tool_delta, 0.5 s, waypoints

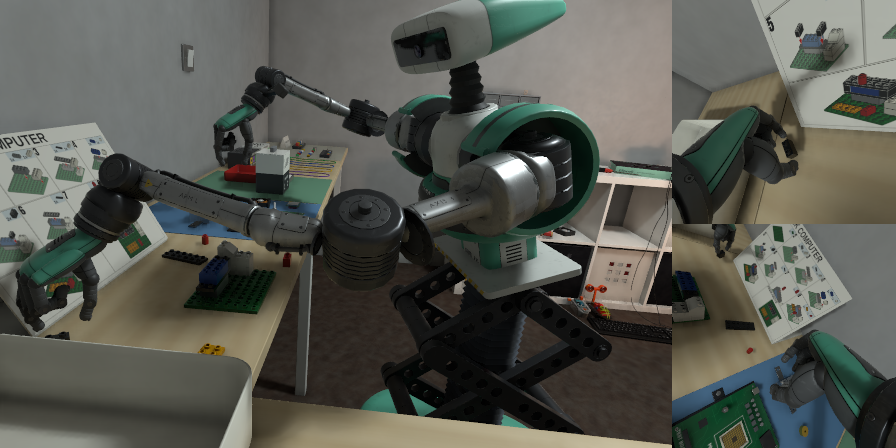R -239 191 1020, 1 100 0, -84 1 -54, 25, tips 15 19 124, 15 74 125, 6 44 74, -10 40 66, -21 39 60. L -366 335 522, 1 100 0, 84 -1 54, 25, tips 15 -19 124, 15 -75 125, 6 -44 74, -10 -40 66, -22 -39 60. Base. Camera 379, 2 31 95, 100 -6 0

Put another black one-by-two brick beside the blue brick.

R500500500500500500499t500500500i500501500m500500499r500500500l500500500 L490490510500501498501t500500500i500500500m500500500r500500500l500500500
